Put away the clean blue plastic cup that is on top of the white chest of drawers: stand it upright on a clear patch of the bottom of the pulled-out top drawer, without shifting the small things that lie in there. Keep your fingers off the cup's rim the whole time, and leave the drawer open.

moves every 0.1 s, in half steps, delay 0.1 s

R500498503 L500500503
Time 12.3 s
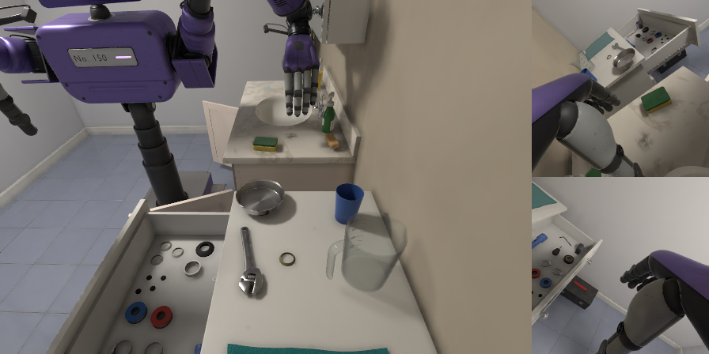C537 R343575382500600500496500400168t526482716i537682718m507683719r478684713l451681680e229526448 L524607520500600500505500600168t526519716i537318718m507317719r478316713l451319680e468464494

R500498503
L500498503i502500500m501500500r500518502l500504502
Li503500500m502500500r501572489l503539511
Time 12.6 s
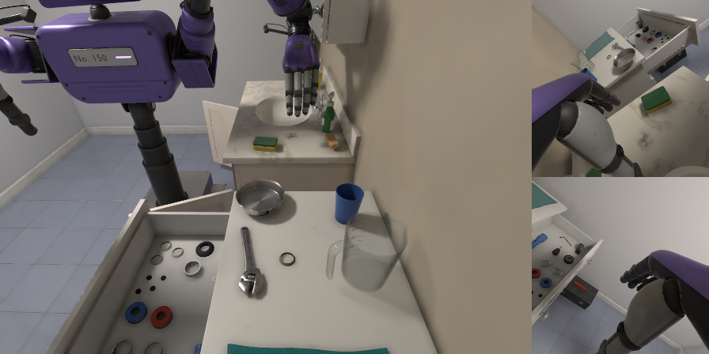C537 R343575382500600500496500400168t526482716i537682718m507683719r478684713l451681680e229527448 L524607520500600500505500600168t526519716i537318718m507317719r478321714l451321681e468464494

Li504500500m503500500r503602448l510593492
Lm503500500r504583408l513603443
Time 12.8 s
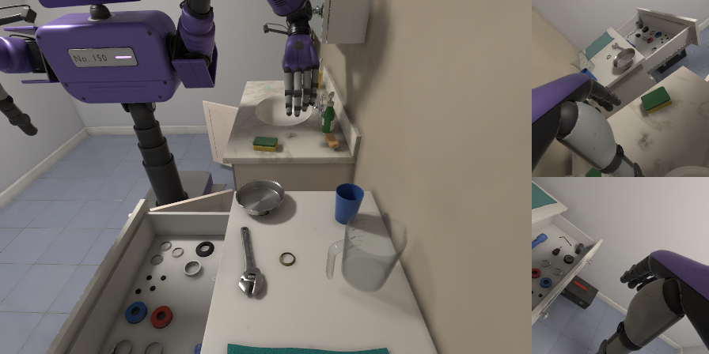C537 R343575382500600500496500400168t526482716i537682718m507683719r478684713l451681680e229527448 L524607520500600500504500600168t526519716i540318718m509317719r479395695l455371690e468464494

Lr503535422l508562421
Lr501505461l502514441
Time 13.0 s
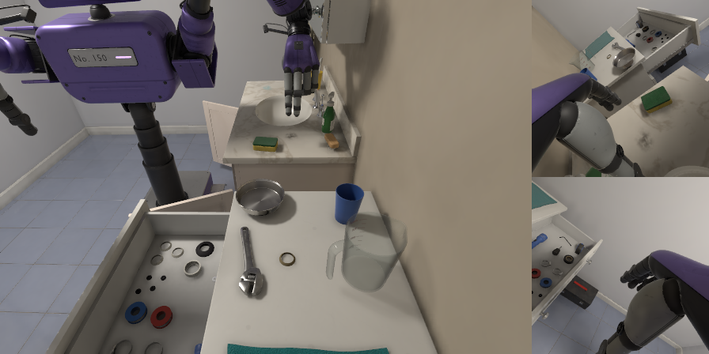C537 R343575382500600500496500400168t526482716i537682718m507683719r478684713l451681680e229527448 L524607520500600500504500600168t526519716i541318718m511317719r482431626l463435630e467464494

Ll500499479
Lt500499500i500502501m500501500r501499497l501498491
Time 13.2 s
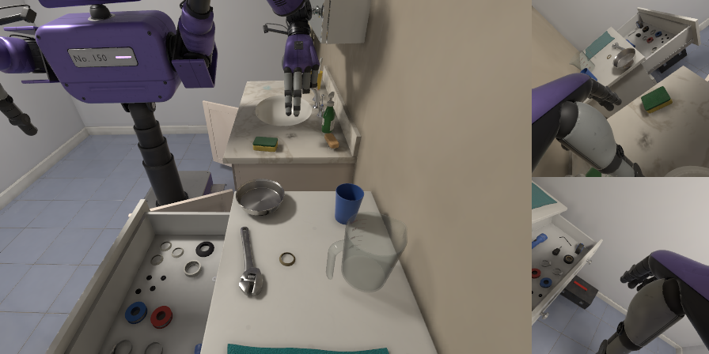C537 R343575382500600500496500400168t526482716i537682718m507683719r478684713l451681680e229527448 L524607520500600500504500600168t526519716i541318718m511317719r482430617l462433609e468464494

L503498490t500491502i500512501m500509500
L505494467t500486502i500514501m500512500
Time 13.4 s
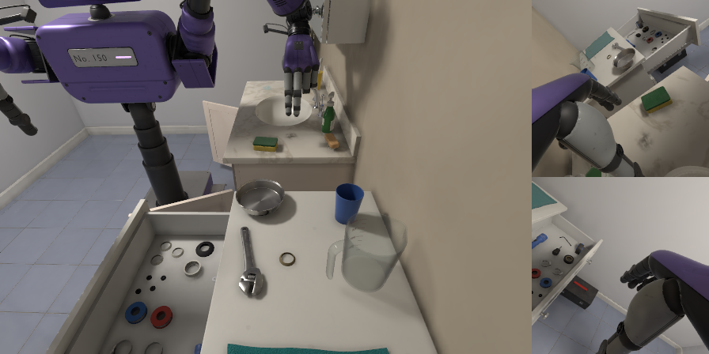C537 R343575382500600500496500400168t526482716i537682718m507683719r478684713l451681680e229527448 L524607519500600500504500600168t526517716i541323720m511320719r483429615l463432605e467464494

L507492440t500487501i500511500m500512500
L505490417t500492500i500510499m500512500
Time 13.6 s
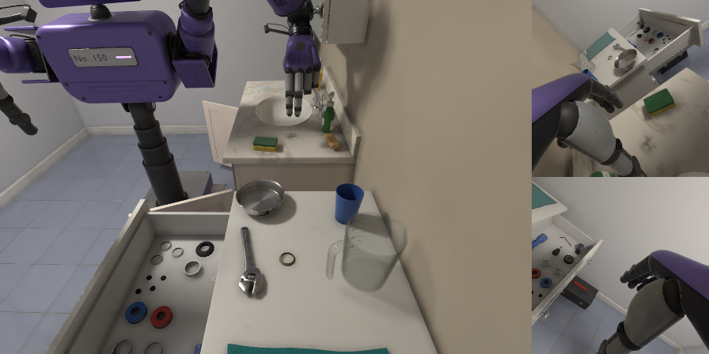C537 R343575382500600500496500400168t526482716i537682718m507683719r478684713l451681680e229527448 L525606514499600500504500600153t526509718i541332720m511327719r483429615l463432604e466464492

L505488402i500511500m500512500
L506486397i500509500m500512500
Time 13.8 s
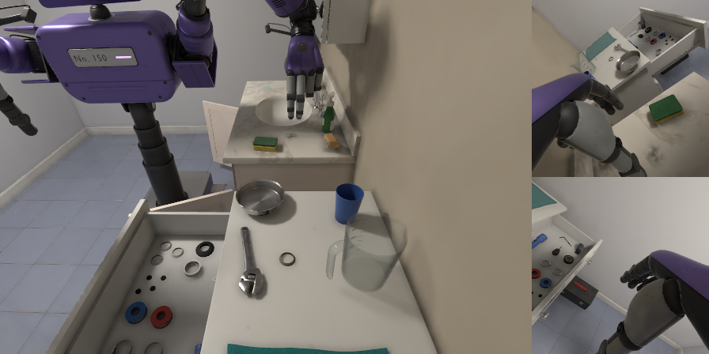C537 R343575382500600500496500400168t526482716i537682718m507683719r478684713l451681680e229527448 L526605501499600502504498600136t527501720i541340719m511337719r483429615l463432604e457467484

R500496503 L506486397494504495500t500496498m500505500
L504488398492508493500t500490500m500504500e436516464
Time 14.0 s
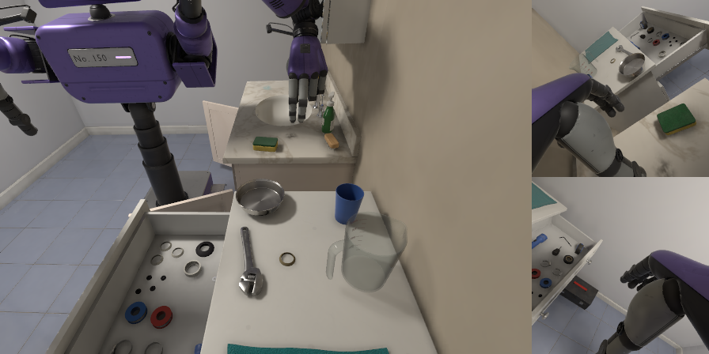C537 R343575382500600500496500400168t526482716i537682718m507683719r478684713l451681680e229527448 L527604490499600503506497600131t526501718i541344720m511343719r483429615l463432604e450469479

L505488396491510492500t500499500m500501500e442514469
L505486396489512491500t500495501i500505500m500506500r500500498l500500498
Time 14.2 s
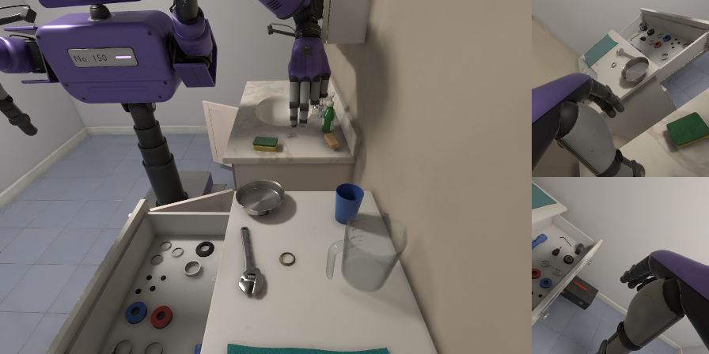C537 R343575382500600500496500400168t526482716i537682718m507683719r478684713l451681680e229526448 L527603478501600503510497600125t526496718i541345720m511344719r483429615l463432604e444471476

L506486397491512489500t500497500i501501500m500501500r499500500l501500500
L511488398491514489500t500497500l500500501
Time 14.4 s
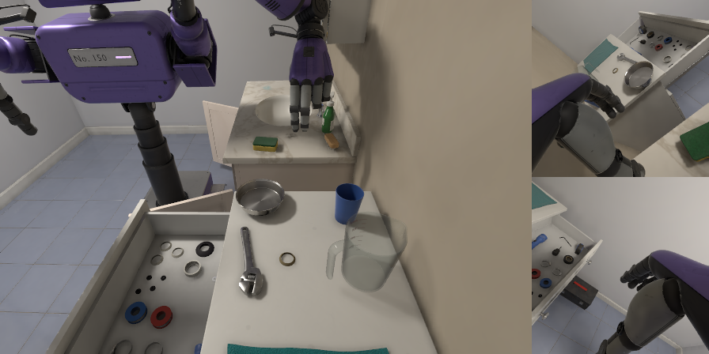C537 R343575382500600500496500400168t526482716i537682718m507683719r478684713l451681680e229526448 L528602466504600502514498599120t527494718i541348720m511347719r483429614l463432603e440473473

L515490397489514488500t500498499i500498500e472522474
L519494398489514488500t500499500i500501500m500501500l501500500e481524476
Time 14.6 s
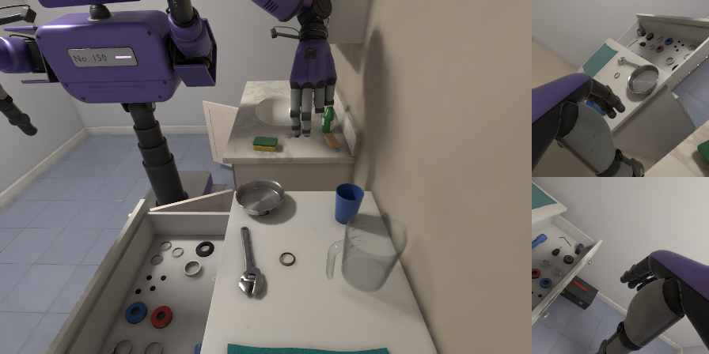C537 R343575382500600500496500400168t526482716i537682718m507683719r478684713l451681680e229526448 L530601454508600500520498598121t527493718i542346720m511346719r482429615l462432605e437475470

L522494400491514489500t500492500i499505500m500505500r500500496l501499496e489528472
L525494400491516489500t500499500i500499500m500499500r500500501l501500500
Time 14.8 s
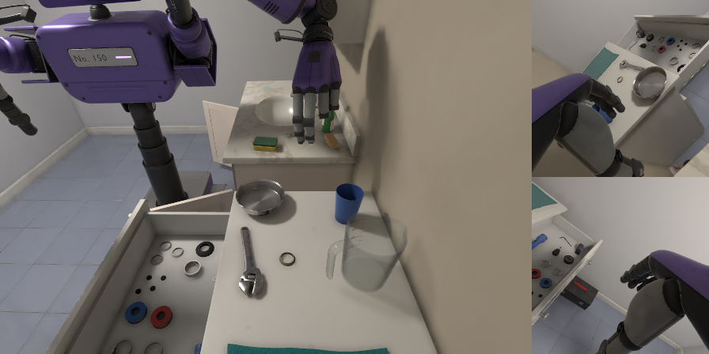C537 R343575382500600500496500400168t526482716i537682718m507683719r478684713l451681680e229527448 L533601443511599499525498597117t527491718i541348720m511347719r482429614l463431603e436477468

L531494400489516488500m500498500
L535498404489514488500
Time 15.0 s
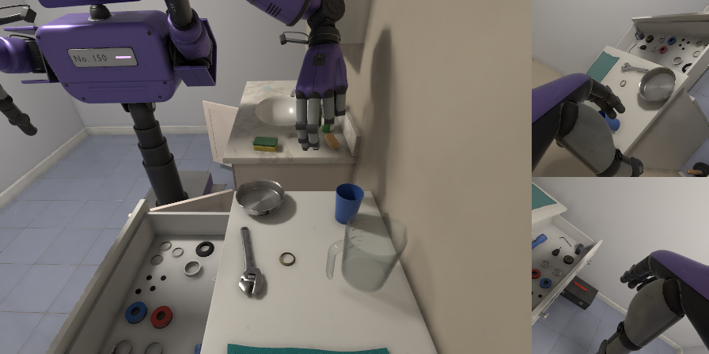C537 R343575382500600500496500400168t526482716i537682718m507683719r478684713l451681680e229526448 L536600432514599497532499595118t527490718i541346720m511346719r482430615l463432604e437480465

L540502405489512488500e520538470
L540504405491512489500e526538472
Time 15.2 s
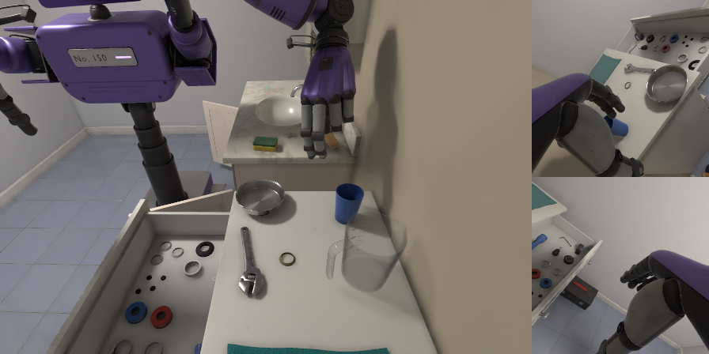C537 R343575382500600500496500400168t526482716i537682718m507683719r478684713l451681680e229527448 L541601421517598495536499593119t526491718i541345720m511346719r482429616l463432605e440483463

L537508405491512489500e526542470
L536512407491510489500e526548467
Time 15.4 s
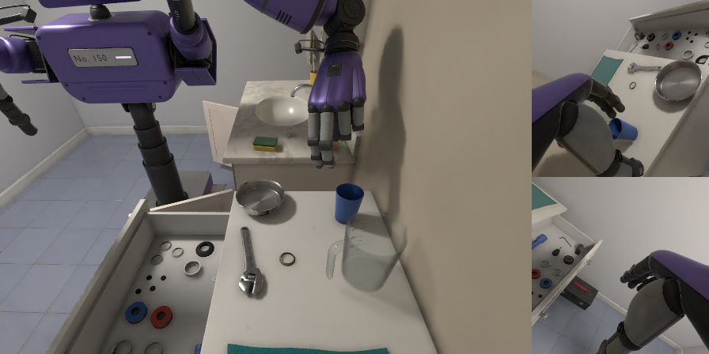C537 R343575382500600500496500400168t526482716i537682718m507683719r478684713l451681680e229527448 L545602410519598494541498591119t526491718i541345720m511346719r482429616l463432605e444487460

L531514415489508491500e522548469
L523518430e519546472
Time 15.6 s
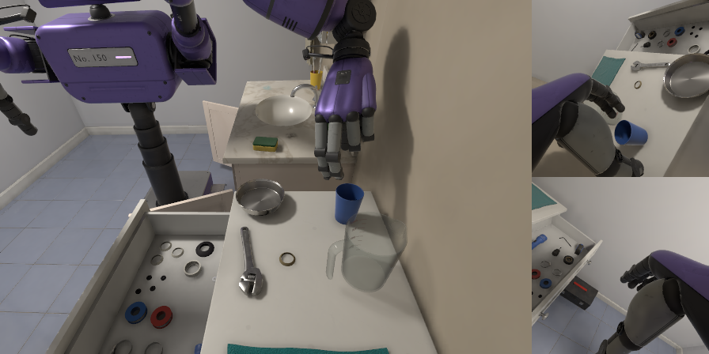C537 R343575382500600500496500400168t526482716i537682718m507683719r478684713l451681680e229527448 L549604400521598492544498590119t526491718i541345720m511346719r482429616l463432605e447491458

L516516448491502495500e514538478
L510510464
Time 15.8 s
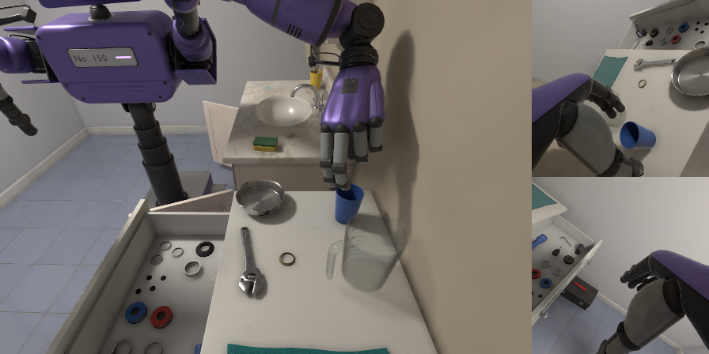C537 R343575382500600500496500400168t526482716i537682718m507683719r478684713l451681680e229527448 L550606394521597492544498590119t526491718i541345720m511346719r482429616l463432605e448493456

L506504481
L504500495
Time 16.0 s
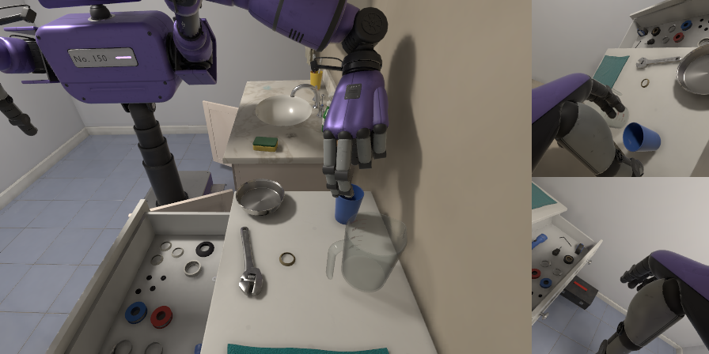C537 R343575382500600500496500400168t526482716i537682718m507683719r478684713l451681680e229527448 L551607390522597490545499589119t526491718i541345720m511346719r482429616l463432605e450496455

hold
hold
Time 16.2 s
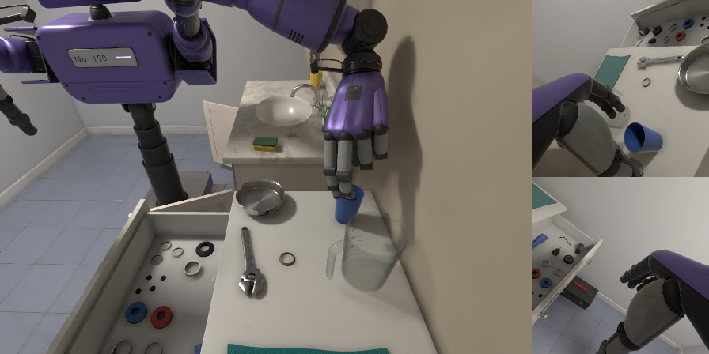C537 R343575382500600500496500400168t526482716i537682718m507683719r478684713l451681680e229527448 L552607390522597489545500590119t526491718i541345720m511346719r482429616l463432605e450496455

hold
hold
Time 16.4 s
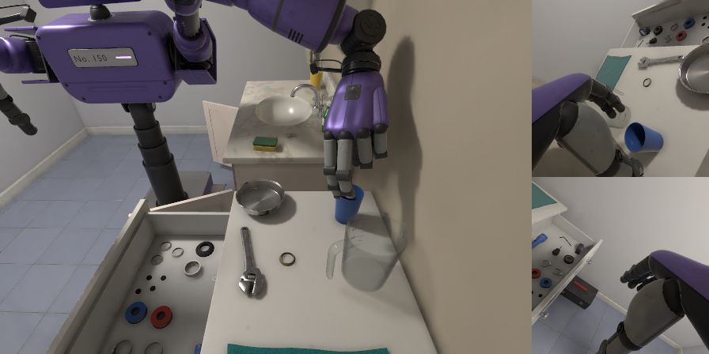C537 R343575382500600500496500400168t526482716i537682718m507683719r478684713l451681680e229527448 L552607390523597488545500589119t526491718i541345720m511346719r482429616l463432605e450495455

hold
L500496506
hold
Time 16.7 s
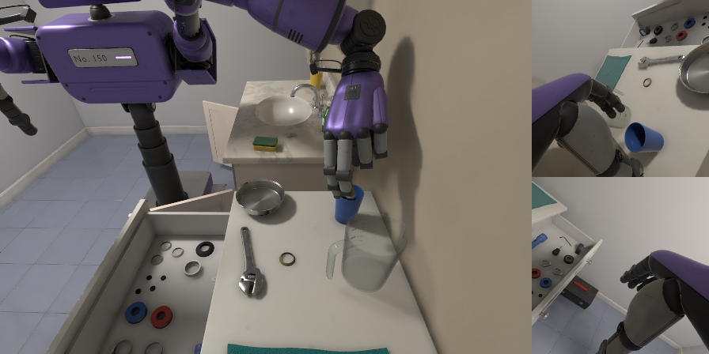C537 R343575382500600500496500400168t526482716i537682718m507683719r478684713l451681680e229527448 L552607390523597488545500590119t526491718i541345720m511346719r482429616l463432605e450495456

hold
hold
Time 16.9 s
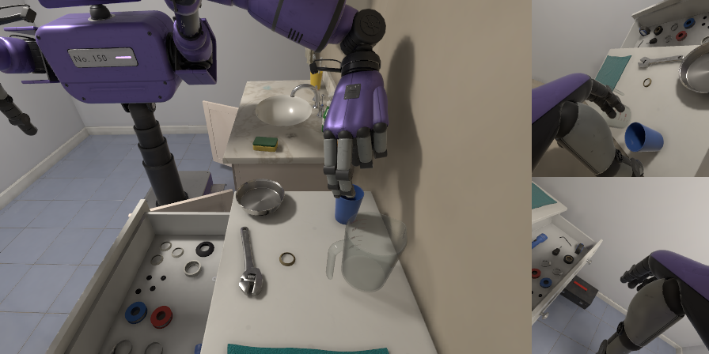C537 R343575382500600500496500400168t526482716i537682718m507683719r478684713l451681680e229527448 L552606390523597488545500589119t526491718i541345720m511346719r482429616l463432605e450495456

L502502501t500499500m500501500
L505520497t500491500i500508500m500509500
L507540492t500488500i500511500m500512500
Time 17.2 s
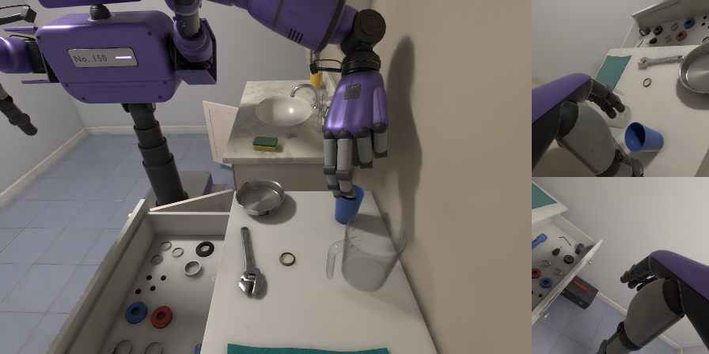C537 R343575382500600500496500400168t526482716i537682718m507683719r478684713l451681680e229527448 L552607390523597488545500590118t526490718i541346720m511346719r482429616l463432605e450496455

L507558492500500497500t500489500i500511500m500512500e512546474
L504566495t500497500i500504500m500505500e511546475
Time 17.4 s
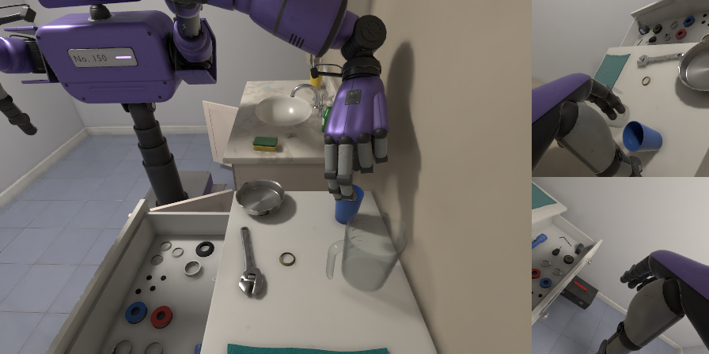C537 R343575382500600500496500400168t526482716i537682718m507683719r478684713l451681680e229527448 L553613389523597489545500589100t527481718i541355720m511356719r482429616l463432605e452499453

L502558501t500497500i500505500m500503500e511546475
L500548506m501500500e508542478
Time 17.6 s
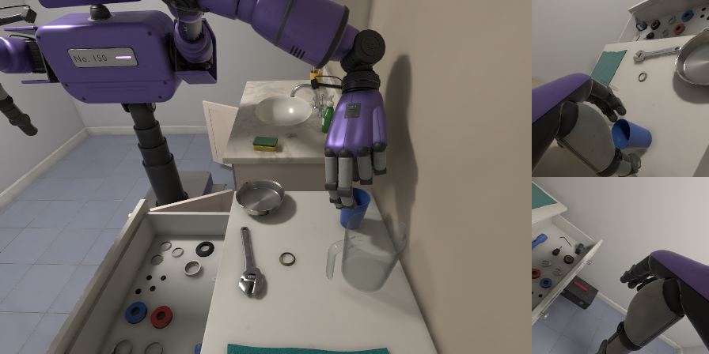C537 R343575382500600500496500400168t526482716i537682718m507683719r478684713l451681680e229527448 L553621388523597489545499589095t527479718i541357720m511359719r482429616l463432605e453503452

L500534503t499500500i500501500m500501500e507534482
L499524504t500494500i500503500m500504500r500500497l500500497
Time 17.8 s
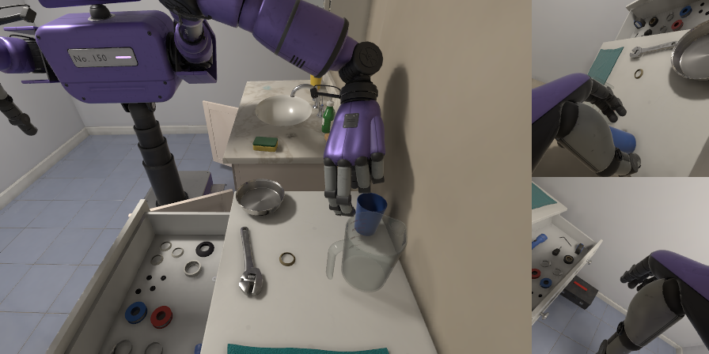C537 R343575382500600500496500400168t526482716i537682718m507683719r478684713l451681680e229526448 L553624388523597489545500589092t527478718i541360720m511360719r482429616l463432605e453504451

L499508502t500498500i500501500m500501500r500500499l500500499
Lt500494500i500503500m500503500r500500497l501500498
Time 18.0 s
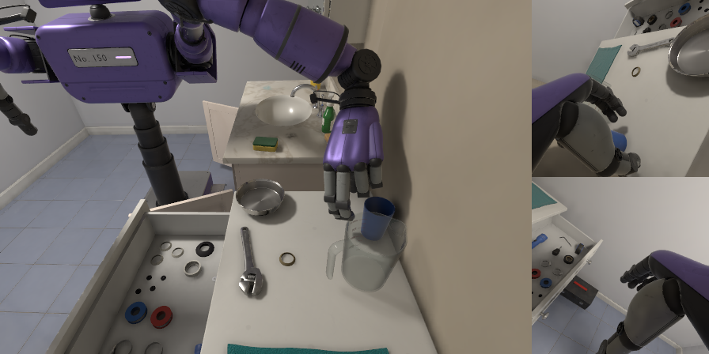C537 R343575382500600500496500400168t526482716i537682718m507683719r478684713l451681680e229526448 L553628388524596488545500590090t526477718i541360720m511361719r482429615l463432604e454505450

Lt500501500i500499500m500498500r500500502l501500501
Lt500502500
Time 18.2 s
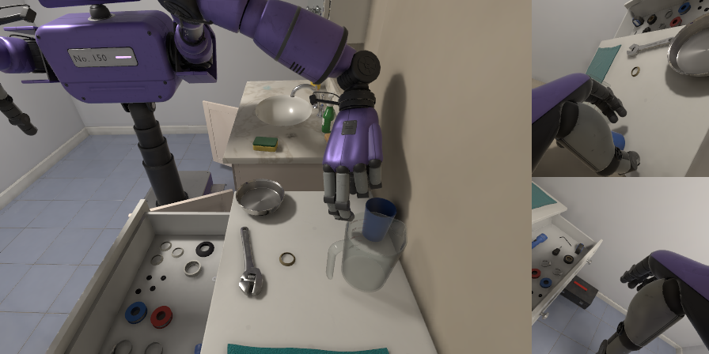C537 R343575382500600500496500400168t526482716i537682718m507683719r478684713l451681680e229526448 L553628388524596488545500590084t526473718i541362720m511362719r482430613l463432603e454505450

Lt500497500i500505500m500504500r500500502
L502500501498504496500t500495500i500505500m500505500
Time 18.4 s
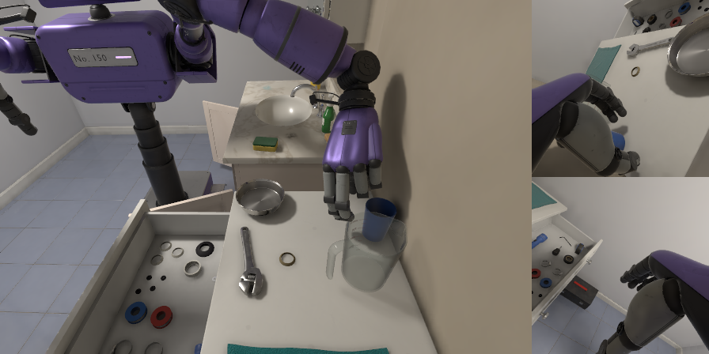C537 R343575382500600500496500400168t526482716i537682718m507683719r478684713l451681680e229526448 L553628388524596488545500590086t526474718i541362720m511362719r483430616l463432604e454505450

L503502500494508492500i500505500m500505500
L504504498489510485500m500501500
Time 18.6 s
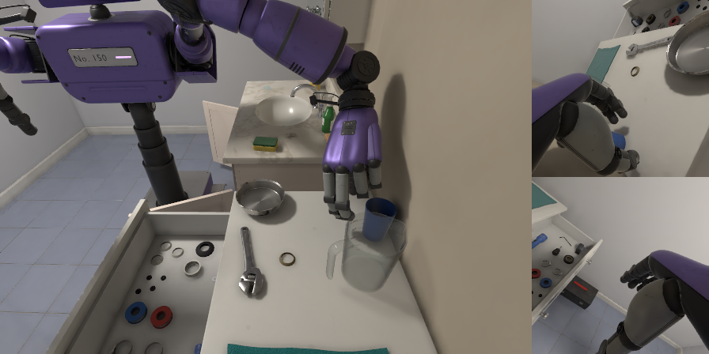C537 R343575382500600500496500400168t526482716i537682718m507683719r478684713l451681680e229526448 L554628388526595486547500588078t526470718i541366720m511366719r483430616l463432604e454505450

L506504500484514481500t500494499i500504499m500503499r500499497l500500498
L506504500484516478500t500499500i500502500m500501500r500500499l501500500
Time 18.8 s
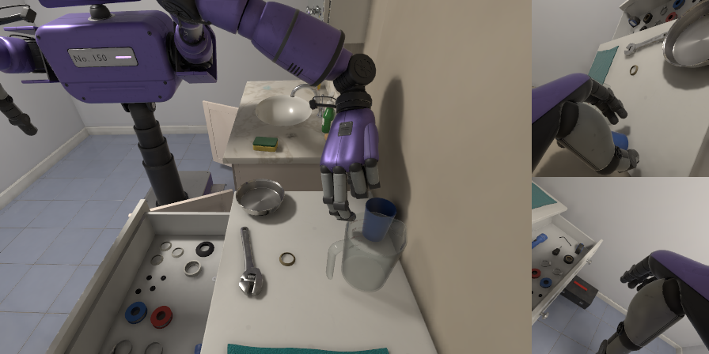C537 R343575382500600500496500400168t526482716i537682718m507683719r478684713l451681680e229526448 L555629387532592478552502585075t526468718i541368719m511367719r483429615l463432604e453505450

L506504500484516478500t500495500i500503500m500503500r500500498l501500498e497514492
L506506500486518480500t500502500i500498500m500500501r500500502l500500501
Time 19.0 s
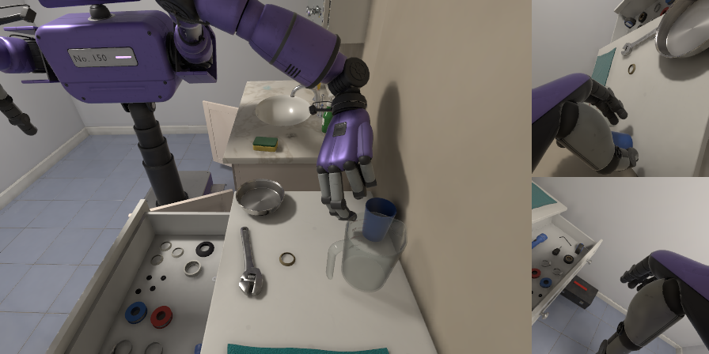C537 R343575382500600500496500400168t526482716i537682718m507683719r478684713l451681680e229526448 L556629386539587470557502582072t526467718i541369719m511368719r483430614l463432603e452504450

L507506501486516480500i500498500
L506506500487514484500m500499500l500500502
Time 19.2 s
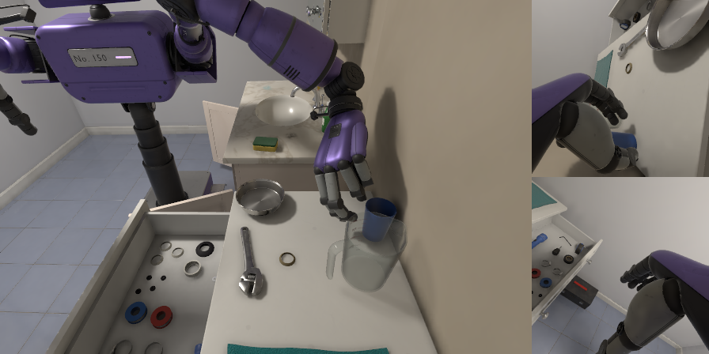C537 R343575382500600500496500400168t526482716i537682718m507683719r478684713l451681680e229526448 L557629385544582462563502578073t526468717i541368719m511368720r483430615l462432604e452505450

L504506501491510489500e500540479
L506506502492508491500e475582455
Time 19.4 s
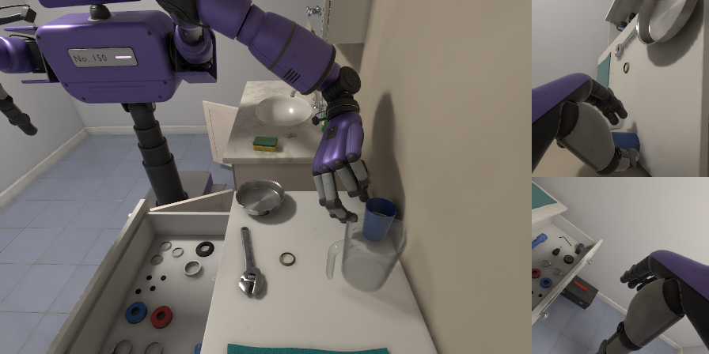C537 R343575382500600500496500400168t526482716i537682718m507683719r478684713l451681680e229526448 L557630385546578457566502575075t526469717i541368719m511368719r483429616l462432604e453507449

L506506500494510489500e454624437
L503508497494510489500e453642438
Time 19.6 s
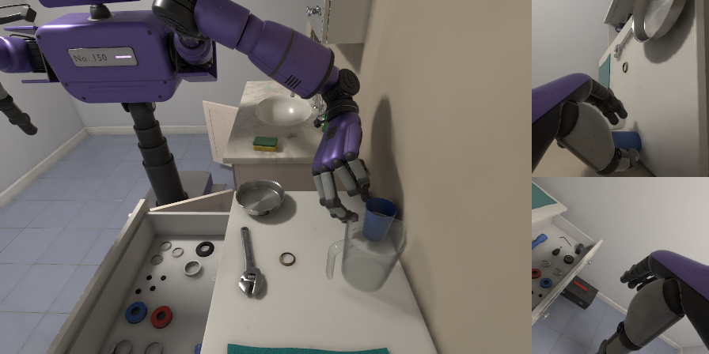C537 R343575382500600500496500400168t526482716i537682718m507683719r478684713l451681680e229526448 L558630385548574453569502572075t526469717i541368719m511368719r483429616l462432605e449518443

L504508495492508488500e460630452
L507506498494506489500e471606467
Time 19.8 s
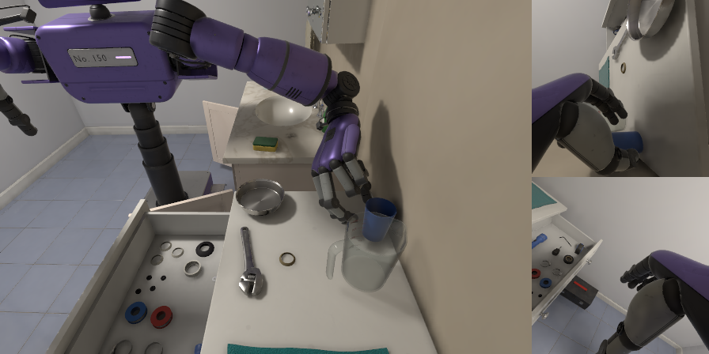C537 R343575382500600500496500400168t526482716i537682718m507683719r478684713l451681680e229527448 L558630384549571449572501570075t526469717i541368719m511368719r483429616l462432605e445530438

L504504498495504493500e479576479
hold
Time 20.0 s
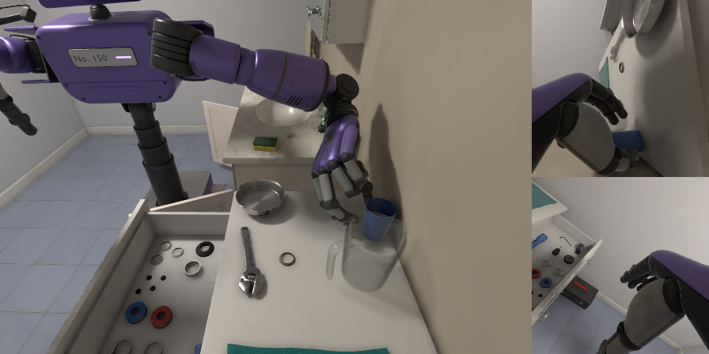C537 R343575382500600500496500400168t526482716i537682718m507683719r478684713l451681680e229526448 L559630383550569447573500569075t526469717i541368719m511368719r483429616l462432605e443537436

L499502502
hold
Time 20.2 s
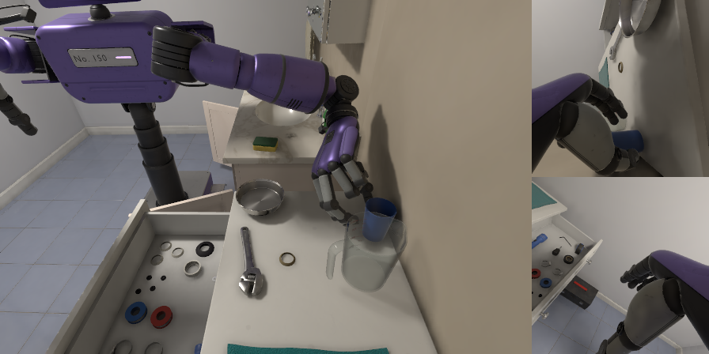C537 R343575382500600500496500400168t526482716i537682718m507683719r478684713l451681680e229527448 L559631383550569447573500568075t526469717i541368719m511368719r483429616l462432605e443538436

hold
hold
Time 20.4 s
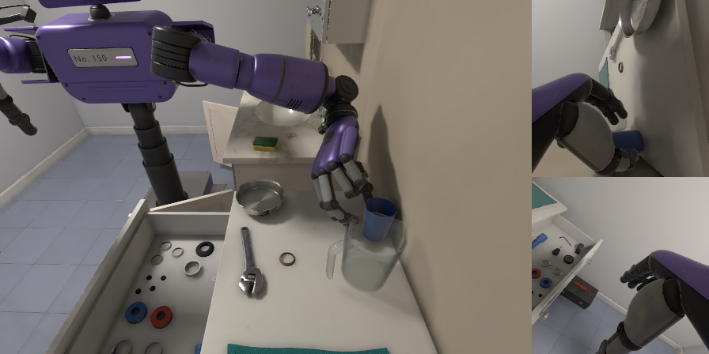C537 R343575382500600500496500400168t526482716i537682718m507683719r478684713l451681680e229526448 L559631383550569447573500569075t526469717i541368719m511368719r483429616l462432605e443538436

L508498494
L516498487
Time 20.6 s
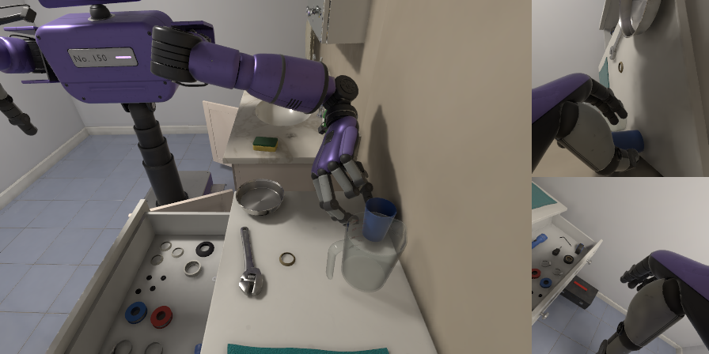C537 R343575382500600500496500400168t526482716i537682718m507683719r478684713l451681680e229527448 L560631382550569447573500569075t526469717i541368719m511368719r483429616l462432605e443539436

L520498483
L520498483498500499500
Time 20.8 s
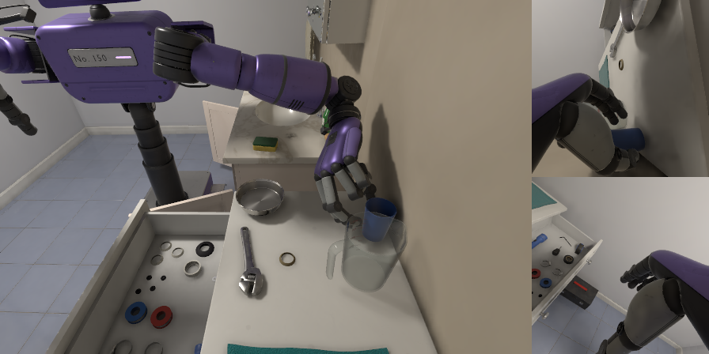C537 R343575382500600500496500400168t526482716i537682718m507683719r478684713l451681680e229527448 L562631380550569447573500569075t526469717i541368719m511368719r483429616l462432605e445539436

L519496484
L515496486
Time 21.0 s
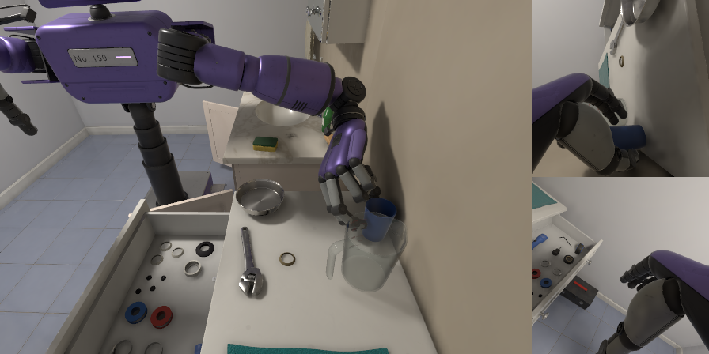C537 R343575382500600500496500400168t526482716i537682718m507683719r478684713l451681680e229527448 L564631379550569447573500569075t526469717i541368719m511368719r483429616l462432605e446540436

L512498489
L510498495497498497500
